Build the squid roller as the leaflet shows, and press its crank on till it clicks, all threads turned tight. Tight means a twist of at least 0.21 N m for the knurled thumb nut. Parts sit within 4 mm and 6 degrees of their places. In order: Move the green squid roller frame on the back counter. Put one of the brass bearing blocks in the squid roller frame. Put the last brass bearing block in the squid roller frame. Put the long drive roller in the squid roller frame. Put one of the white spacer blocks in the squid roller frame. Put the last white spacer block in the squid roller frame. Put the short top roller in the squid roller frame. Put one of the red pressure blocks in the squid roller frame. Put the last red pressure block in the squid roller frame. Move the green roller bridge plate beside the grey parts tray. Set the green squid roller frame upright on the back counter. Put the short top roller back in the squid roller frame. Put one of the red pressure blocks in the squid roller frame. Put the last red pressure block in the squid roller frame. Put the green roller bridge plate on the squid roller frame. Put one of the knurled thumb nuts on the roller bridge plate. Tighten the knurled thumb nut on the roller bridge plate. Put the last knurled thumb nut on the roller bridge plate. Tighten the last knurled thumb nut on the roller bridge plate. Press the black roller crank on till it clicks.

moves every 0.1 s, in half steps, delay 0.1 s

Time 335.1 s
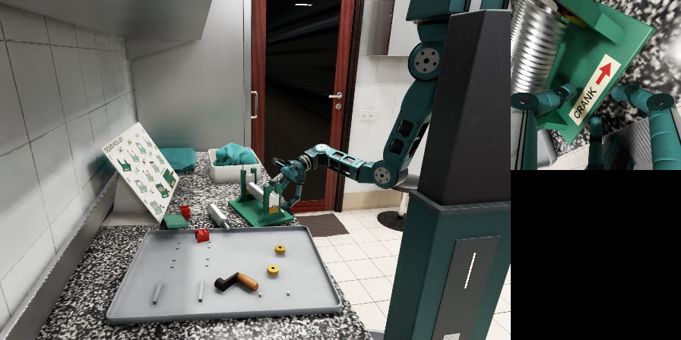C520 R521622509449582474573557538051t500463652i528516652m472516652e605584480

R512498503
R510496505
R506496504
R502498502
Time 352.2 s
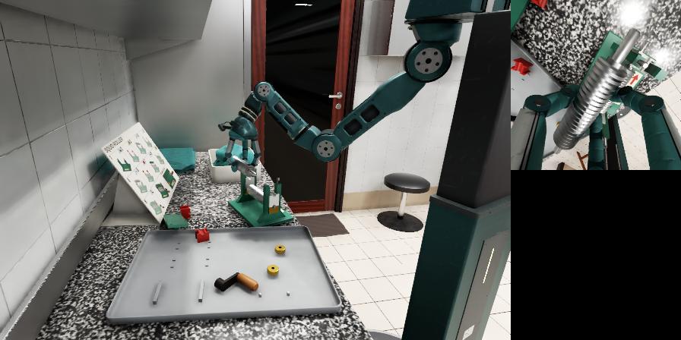C520 R490584497500600497590502543039t500468657i522513654m478513653e557564486

R555500513504498500500
R547502510502498500500
R538502506
R522498503
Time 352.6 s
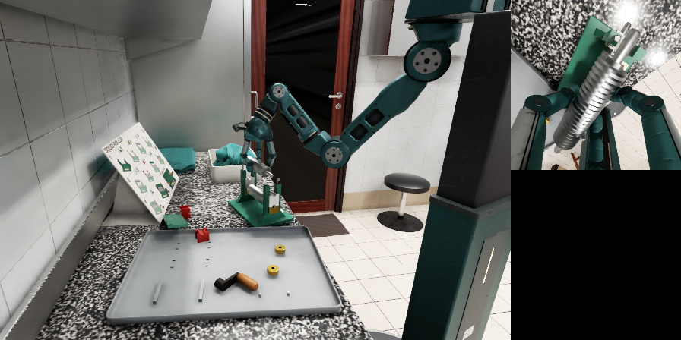C520 R503585501500600500590500545039t500468657i522513654m478513653e564569486

R508494500500500500500
hold
hold
hold
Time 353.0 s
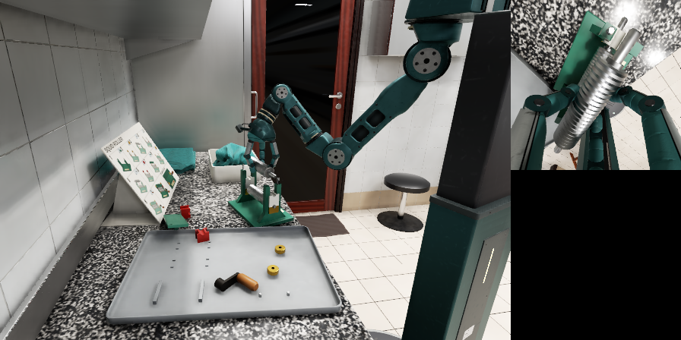C520 R505586501501600500589499545039t500468657i522513654m478513653e566570486

hold
hold
R504490498
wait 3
R502498508498498500500
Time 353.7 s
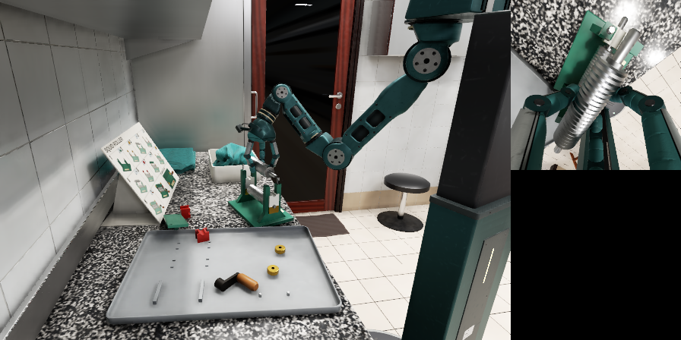C520 R505586501501600500589499545039t500468657i522513654m478513653e566570486

R501506514
R501516512498498502500
R502526506
R502536500
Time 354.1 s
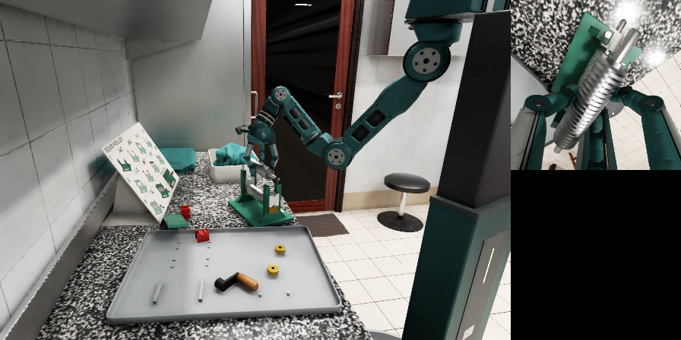C520 R505589503501600500589499546039t500468657i522513654m478513653e567571487

R502538498
R502534498
R504530500
R502522500
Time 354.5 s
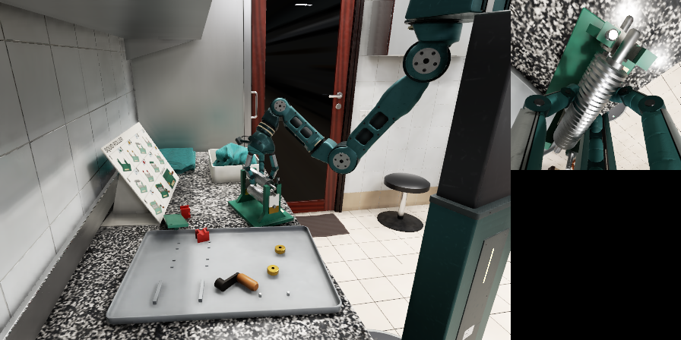C520 R505598503501600500589499546039t500468657i522513654m478513653e571574485

R502512500
R502500498
hold
hold
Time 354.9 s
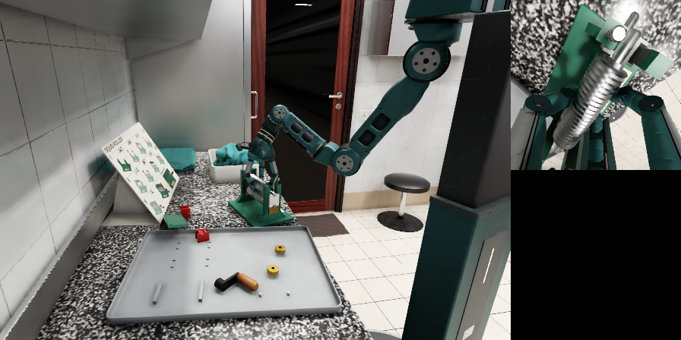C520 R505603503500600500589500546039t500468657i522513654m478513653e573575484

R502494500
Rt500504498i502501500m498501500
Rt500480498i504502500m496502500
Rt500482497i505503500m495503500
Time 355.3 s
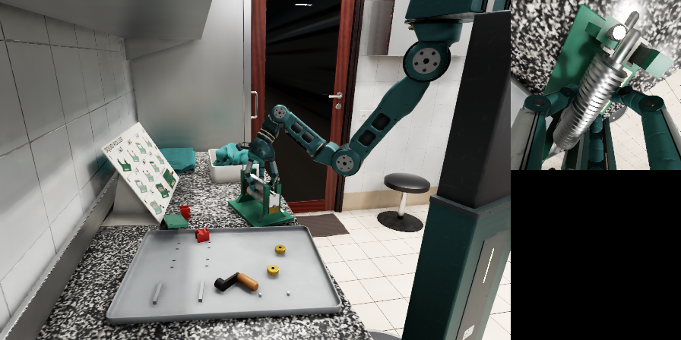C520 R505603503500600500589500546039t500467657i522513654m478513653e573575484

Rt500482496i504503500
R502508500500500498500t500488498i502501500m499500500
Rt500500499i499499500m501499500
Rt500507500i498499499
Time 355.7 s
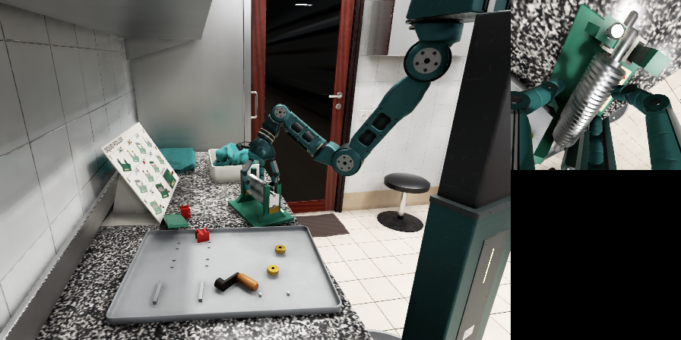C520 R505603503501600500589500546061t500445654i527516654m473515653e573575484

Rt500511499
Rt500508499
hold
Rt500502500
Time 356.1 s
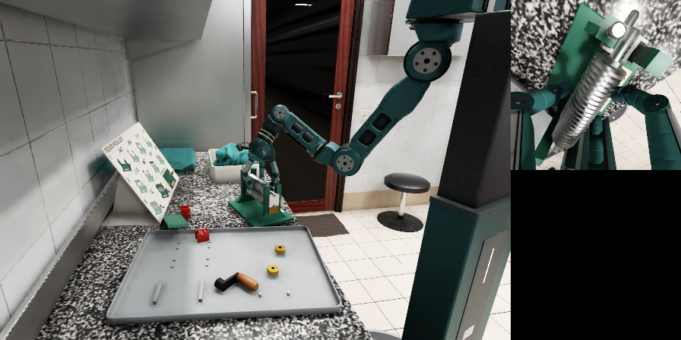C520 R505603503501600500589500546052t500455653i525514653m475515653e573575484

hold
Rt500501500
hold
hold
hold
R498500500
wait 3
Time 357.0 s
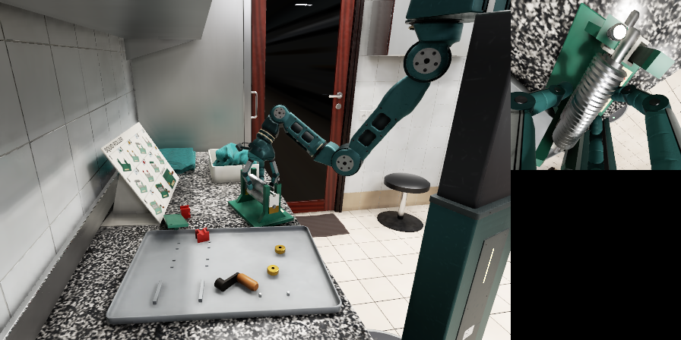C520 R505603503501600500589499546051t500457653i525514653m475515653e573575484

R504490502
R506480504
R504468504
R502460502
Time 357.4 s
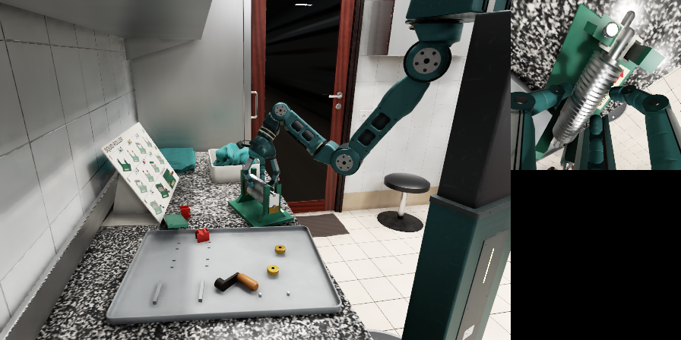C520 R506600503501600500589500546051t500457653i525514653m475515653e572575484

R500456500
R500454500
R500452500
R500452500
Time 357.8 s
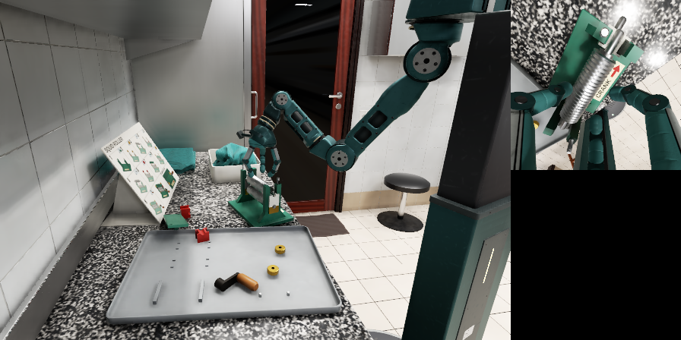C520 R506590503501600500589500546051t500457653i525514653m475515653e569572486

R500470500
hold
hold
R500500500
Rt500512502i495497489m505497490
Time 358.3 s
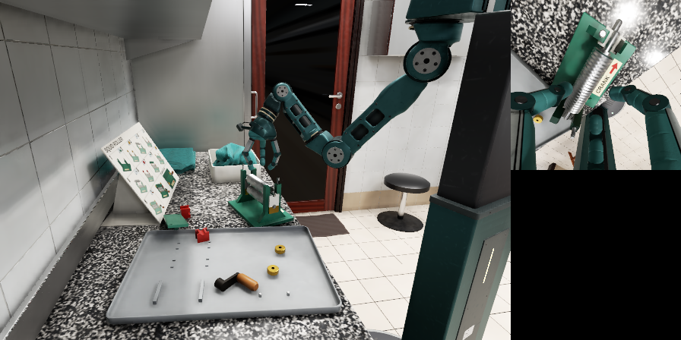C520 R506585503501600500589499546051t500457653i525514653m475515653e566570488

Rt500535502i492495463m509495464
Rt500537500i492496462m508495462
Ri499499473m501499472
Rt500514498
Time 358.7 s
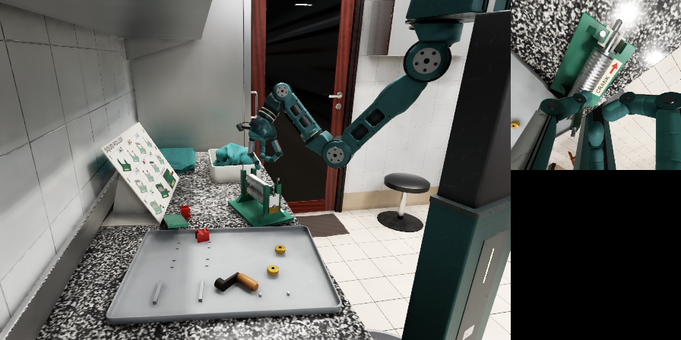C520 R506585503501600500589499546013t500490655i515509618m485509618e566570488

Rt500505499i502501497
Rt500504499
hold
hold
R497502512502504508500
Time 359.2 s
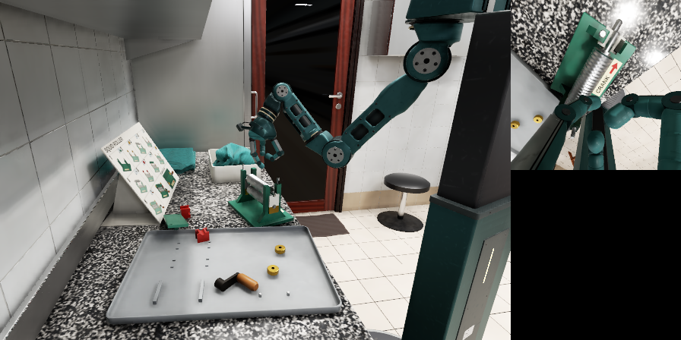C520 R506585503501600500589499546010t500499653i517510613m483510613e566570488

R491506526503506514500
R490508539503510520500
R490506547503512524500
R493504560508516530500
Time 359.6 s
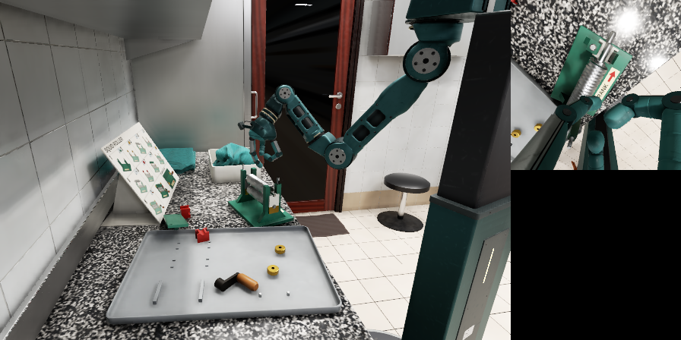C520 R504586508492600502590507542010t500500653i517510613m483510613e569571489

R496502574510522536500
R505498590514526539500
R513490601518530543500
R528484609522534543500
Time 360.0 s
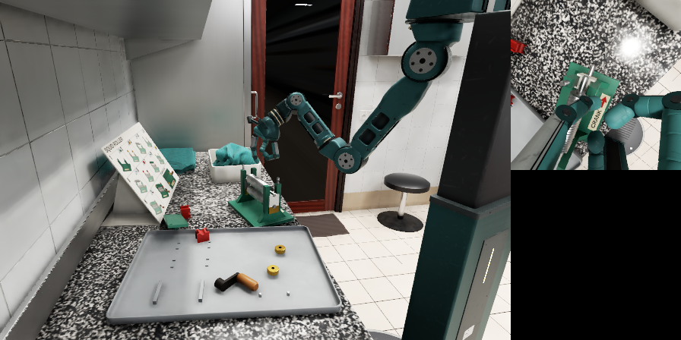C520 R503586524468594511592527529010t500500653i517510613m483510613e579576490

R540478608524536539500
R549474598524534535500
R553474587522532531500
R552476571519530523500
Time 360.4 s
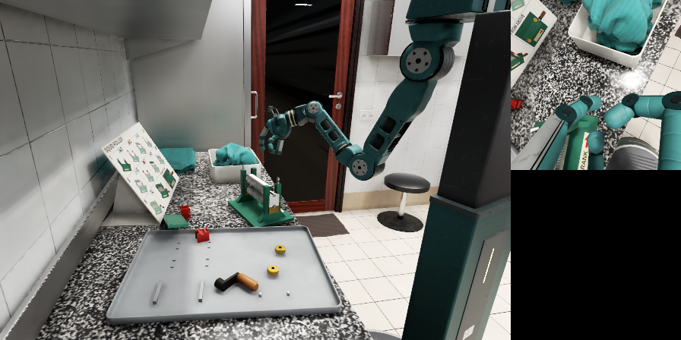C520 R510581548449578537585550513010t500500653i517510613m483510613e591581487

R549480558517526517500
R544484544515520513500
R538484536513518511500
R534486530509516510500
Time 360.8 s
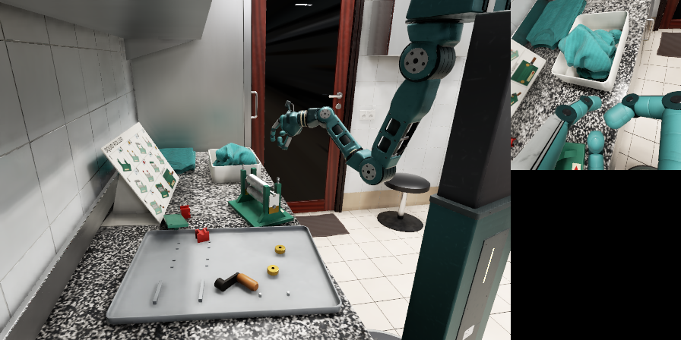C520 R521576562447564555579561504010t500500653i517510613m483510613e598583483

R527490523506512508500
R517496513504508504500
hold
hold
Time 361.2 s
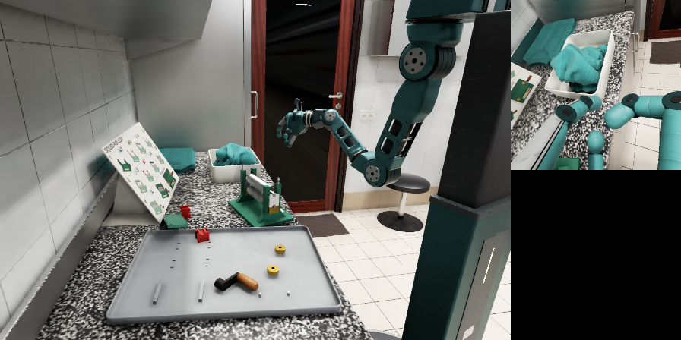C520 R527574567449558563575566500010t500500653i517510613m483510613e600584481

hold
hold
hold
B500500506
B500500515
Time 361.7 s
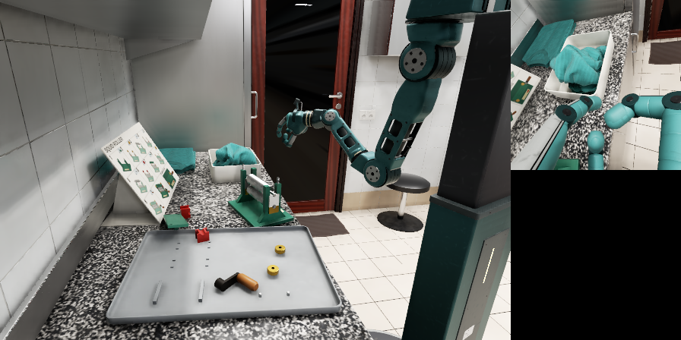C520 R527574567449558564576566500010t500500653i517510613m483510613e600584481

B500500527
R498500498 B500500537
B500500546
R498500498 B500500554
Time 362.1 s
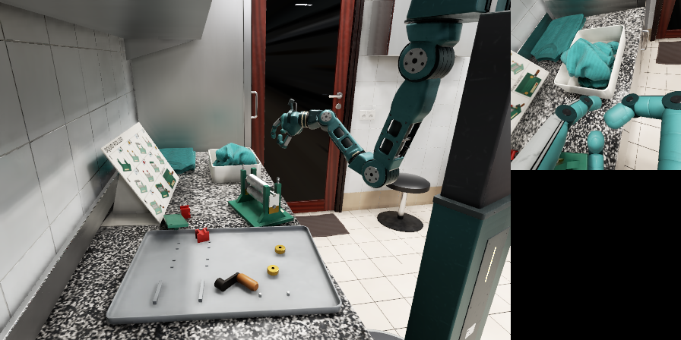C520 R519574560445558560575566506010t500500653i517510613m483510613e597584480

B500500562
R498500498500498500500 B500500568
B500500573
B500500577
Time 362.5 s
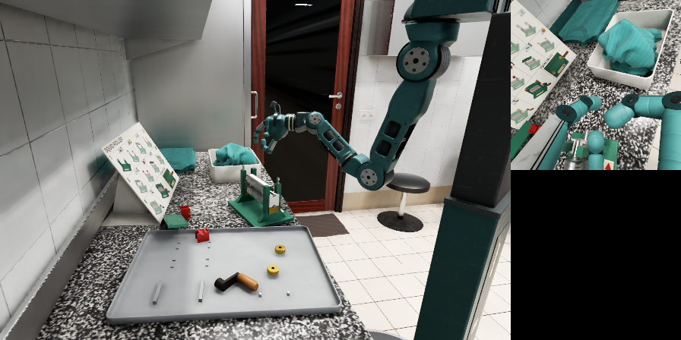C520 R499574539435558548573566520010t500500653i517510613m483510613e592584475

B500500579
B500500579
B500500579
B500500577
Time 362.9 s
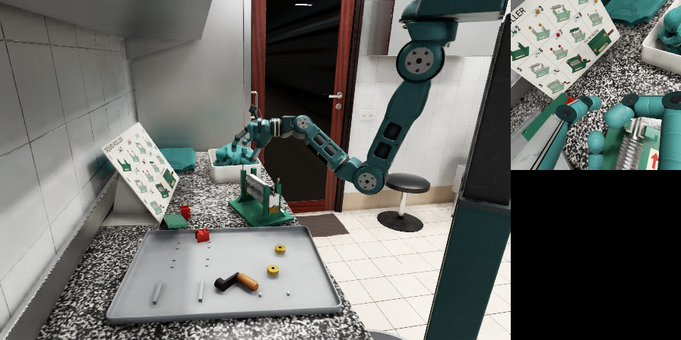C520 R481574509425558532566565536010t500500653i517510613m483510613e586584468

B500500573
B500500567
B500500561
B500500553
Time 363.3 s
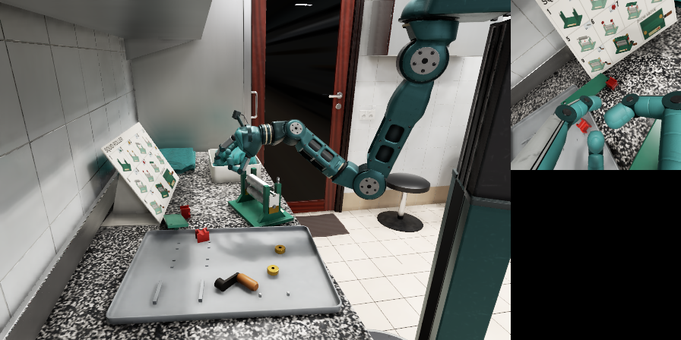C520 R470574476420558514557565550010t500500653i517510613m483510613e582584459

R500500502 B500500545
B500500535
R500498502 B500500525
R500498502 B500500514
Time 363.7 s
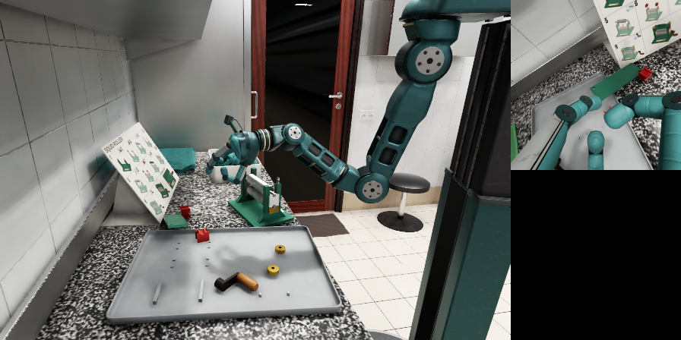C520 R468574455419558503549565557010t500500653i517510613m483510613e580584454

R500500504500502500500
hold
hold
hold
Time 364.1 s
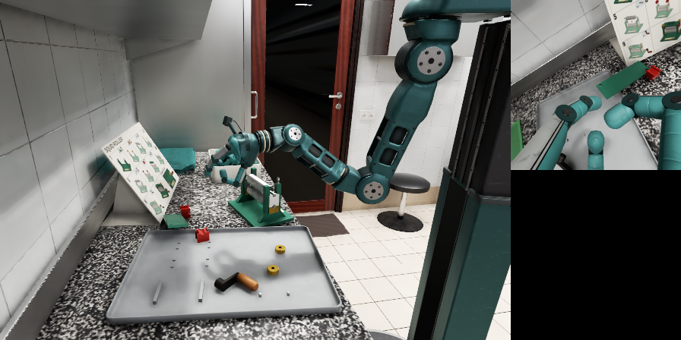C520 R467574452419558502548565558010t500500653i517510613m483510613e580584453

hold
R490508507500502496500
R479518515498502494500
R469524524498504492500
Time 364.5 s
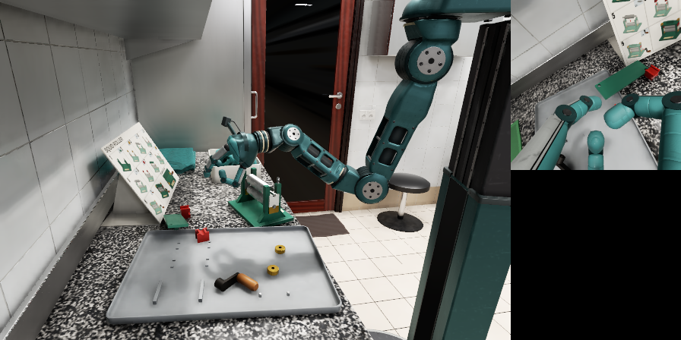C520 R466575453420560502550565558010t500500653i517510613m483510613e579584453

R465528528497504488500
R462534532497506486500
R456538538497506484500
R448544549495508480500
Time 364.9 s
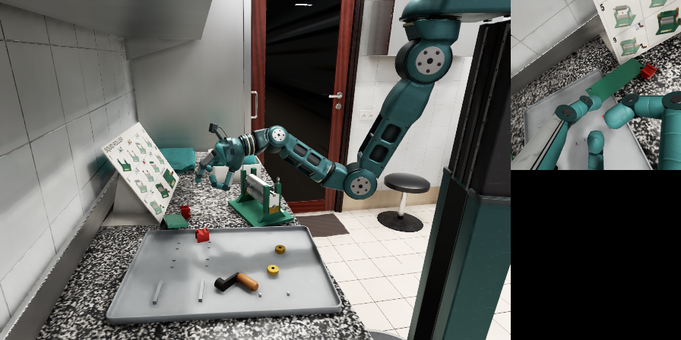C520 R458582459426567504557561554010t500500653i517510613m483510613e572582455

R445550561493510476500
R444554573491512472500
R446556583490512468500
R456552582490512468500
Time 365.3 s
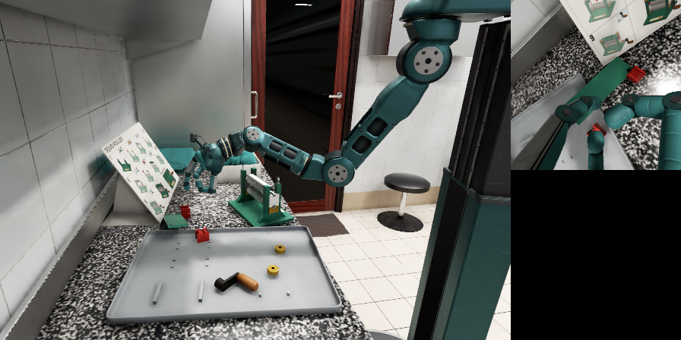C520 R447594473440580504572552546010t500500653i517510613m483510613e558575461

R470546576490514470500
R483542563491512474500
R493540550493508480500
R498540534495506486500
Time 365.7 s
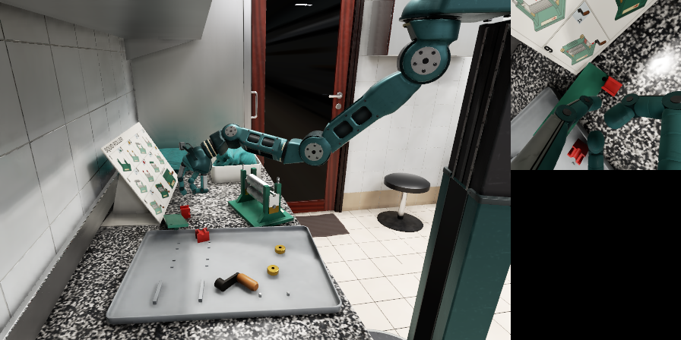C520 R441604489458591502585539536010t500500653i517510613m483510613e544562470

R501536522498506492500
R501522510498502496500
hold
hold
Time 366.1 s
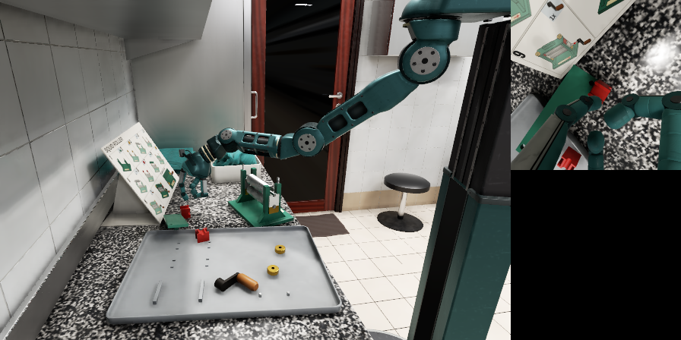C520 R441610493463593501588535533010t500500653i517510613m483510613e540556474

R502500500
R500502500
R500516502
R500528504
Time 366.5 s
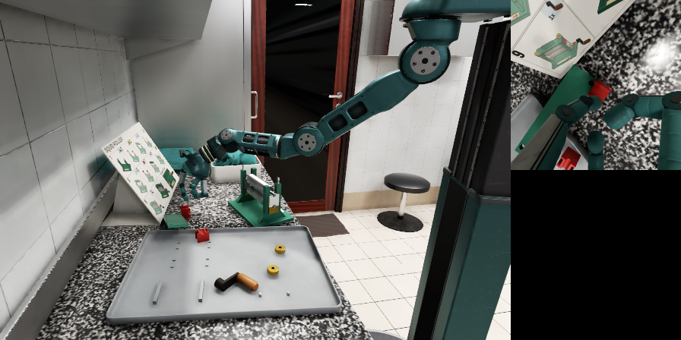C520 R442611493463593501588535533010t500500653i517510613m483510613e540556474

R500534504
R500530504500500502500
R502522502
R502514502
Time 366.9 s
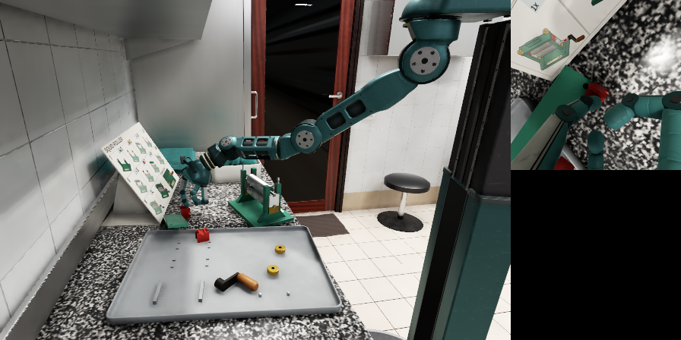C520 R442618494462593501588535533010t500500653i517510613m483510613e538554475

R502508502
R506506502
R512506503
R514506503t500501499
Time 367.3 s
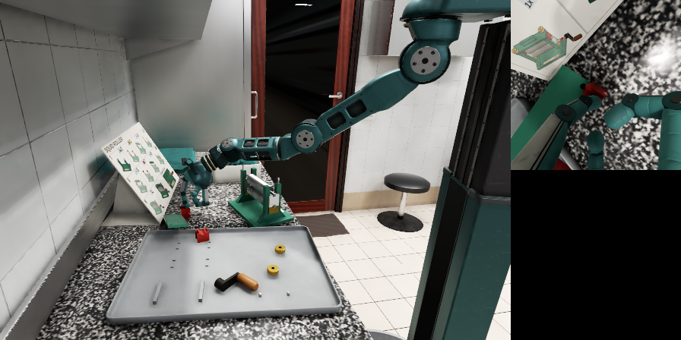C520 R442618494462592501587536533010t500499653i517510613m483510613e538554475

R516506505
R516506503t500502499
R516506503
R514502505
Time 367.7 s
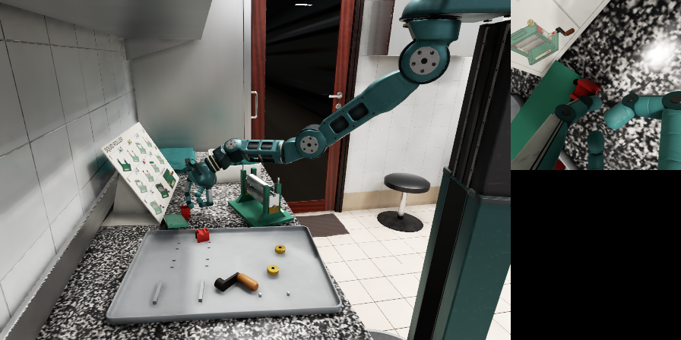C520 R445619495462593501587536533010t500500652i517510613m483510613e542558475

R516502505
R516504505
R518502507
R520498507
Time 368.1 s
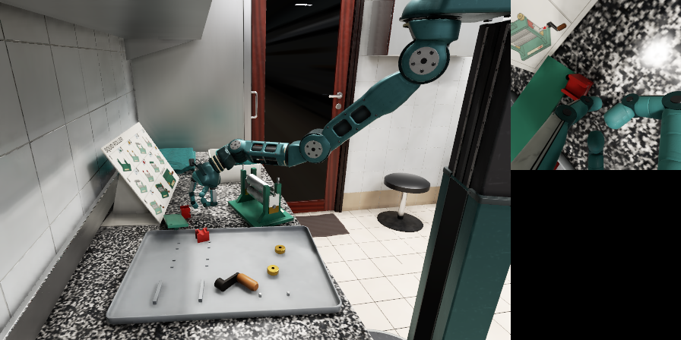C520 R449620496462593501587536533010t500500652i517510613m483510613e545561475

R520484507
R518472507
R514458507
R512454503
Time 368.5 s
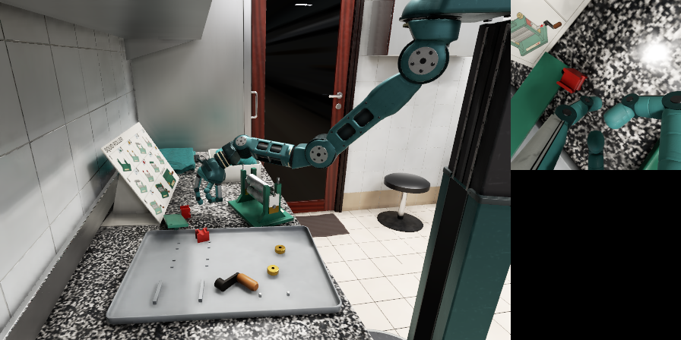C520 R453616498462593501587536533010t500501652i517510613m483510613e550565474

R506468502
hold
hold
hold
hold
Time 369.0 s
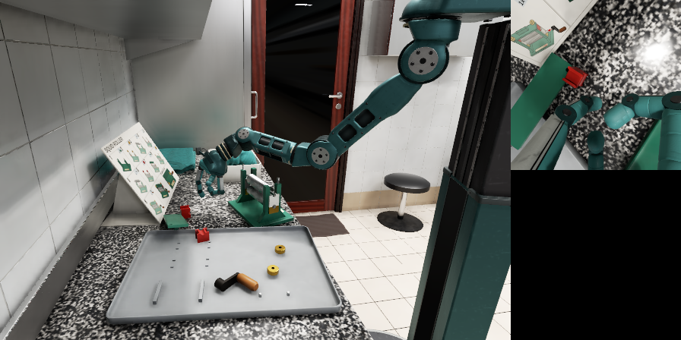C520 R454610498462593501588535533010t500501652i517510613m483510613e551566474

hold
R498500498
hold
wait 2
R484502495
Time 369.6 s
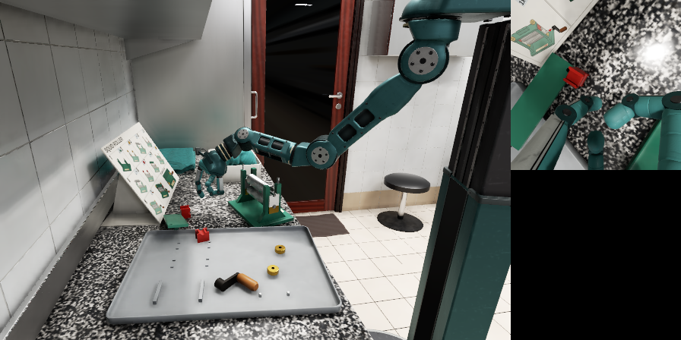C520 R454610498462593501588535533010t500501652i517510613m483510613e551566474

R469506490
R461506486
R461508486
R461508486
